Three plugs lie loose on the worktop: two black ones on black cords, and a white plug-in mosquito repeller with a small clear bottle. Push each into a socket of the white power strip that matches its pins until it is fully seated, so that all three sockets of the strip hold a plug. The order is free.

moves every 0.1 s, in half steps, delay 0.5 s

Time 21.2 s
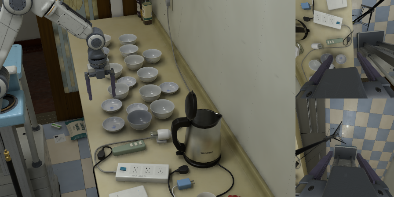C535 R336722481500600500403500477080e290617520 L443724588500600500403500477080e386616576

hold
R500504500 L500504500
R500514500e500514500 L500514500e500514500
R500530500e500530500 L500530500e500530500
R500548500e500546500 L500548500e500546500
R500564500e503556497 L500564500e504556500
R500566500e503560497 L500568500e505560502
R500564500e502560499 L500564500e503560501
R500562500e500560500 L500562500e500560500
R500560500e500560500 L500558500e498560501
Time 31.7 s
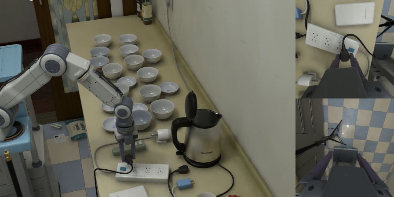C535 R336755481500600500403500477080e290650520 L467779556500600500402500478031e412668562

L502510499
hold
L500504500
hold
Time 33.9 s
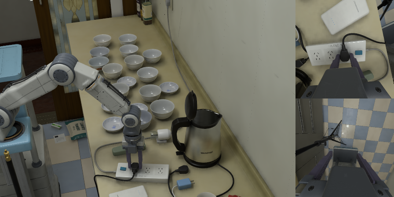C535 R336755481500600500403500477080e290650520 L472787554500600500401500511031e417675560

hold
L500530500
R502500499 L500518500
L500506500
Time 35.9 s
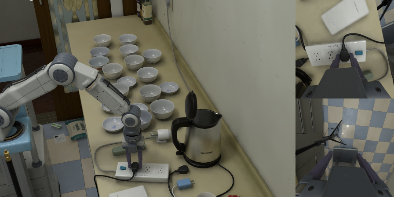C535 R336755481500600500403500477080e290650520 L472787554500600500401500511031e417675560

hold
hold
hold
hold
hold
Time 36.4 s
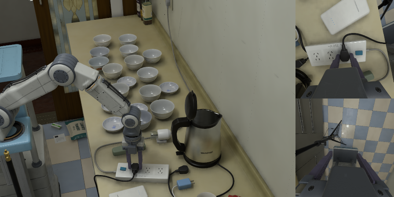C535 R336755481500600500403500477080e290650520 L472787554500600500401500511032e417675560

L500476500
L503454501500498500500
L517440500497482497500
L535442501495462493500
L556460500492440490500
L571476500489422487500
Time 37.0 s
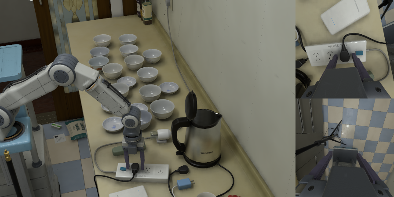C535 R336755481500600500403500477080e290650520 L472787554500600500401500511047e417675560

L582492500488412485500
L586500501486406486500
L587502503486406486500
L587502503486406486500
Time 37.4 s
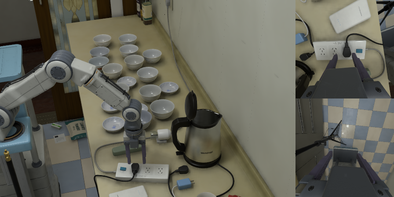C535 R336755481500600500403500477080e290650520 L476779554503600498400503495047e415672561

L587502503487404484500
L587502503487404484500
L587502503487404484500
L585502503485404484500
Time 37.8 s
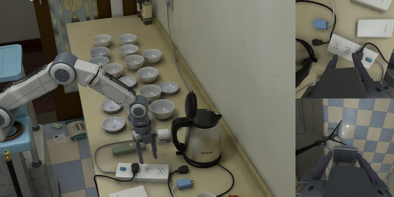C535 R336755481500600500403500477080e290650520 L489778554512599495414508449047e419677562

L579502506485404484500
L571504505485406484500
L562504506488414485500
L553506505490426487500
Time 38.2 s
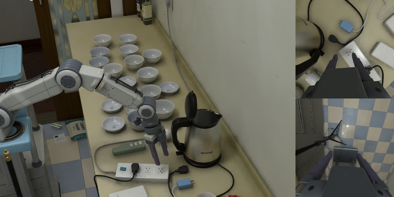C535 R336755481500600500403500477080e290650520 L503778554522597497451508413047e423684562

L546512503493448492500
L537518503496470495500
L526520501
L515518501
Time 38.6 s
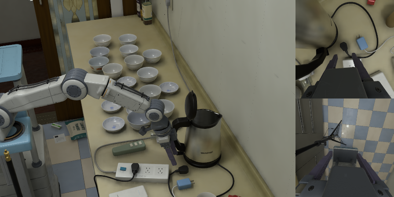C535 R336755481500600500403500477080e290650520 L514779555530595503500503400047e427693560

L506512500
L503510501
hold
hold
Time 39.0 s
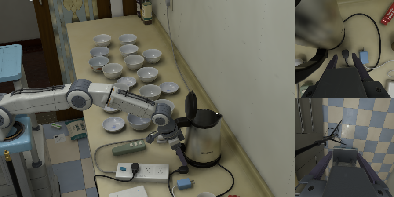C535 R336755481500600500403500477080e290650520 L521781556532594507522500403047e430703559

L500502500
hold
hold
L502516499500498500500
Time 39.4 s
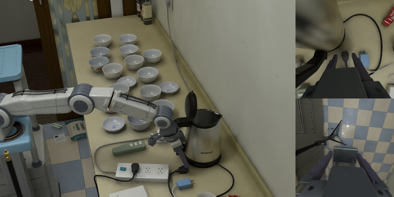C535 R336755481500600500403500477080e290650520 L522783556532594508523500403047e430706559

L502534499500496500500
L502548499
L502550499
L502544499500498500500
L502538499
L500528500
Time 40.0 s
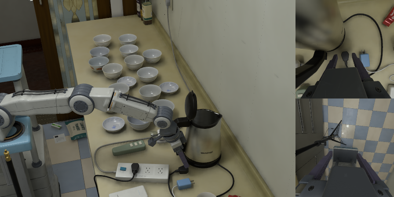C535 R336755481500600500403500477080e290650520 L522784556532594508523500403047e430707559

L501518502
L501510502
hold
L500502500
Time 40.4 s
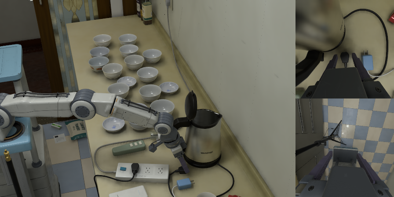C535 R336755481500600500403500477080e290650520 L522792556532594508525500403047e431713558

hold
hold
L498500501500500500460
L498500501500500500460
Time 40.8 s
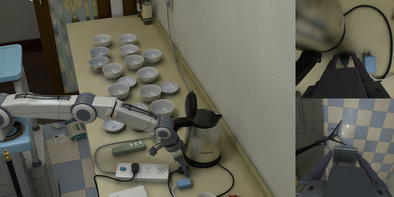C535 R336755481500600500403500477080e290650520 L522795556532594508525500403047e431715558

L500500500500500500464
hold
hold
hold
L500494500
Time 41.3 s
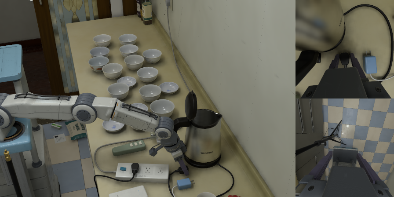C535 R336755481500600500403500477080e290650520 L522795556532594508525500403032e431715558

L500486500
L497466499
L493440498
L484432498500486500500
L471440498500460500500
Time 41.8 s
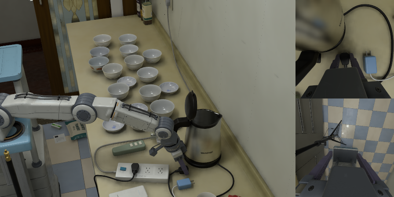C535 R336755481500600500403500477080e290650520 L522795556532594508525500403031e431716558

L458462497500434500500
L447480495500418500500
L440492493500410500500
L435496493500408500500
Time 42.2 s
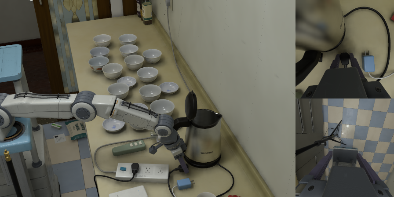C535 R336755481500600500403500477080e290650520 L522790555532594508525500403032e431709558

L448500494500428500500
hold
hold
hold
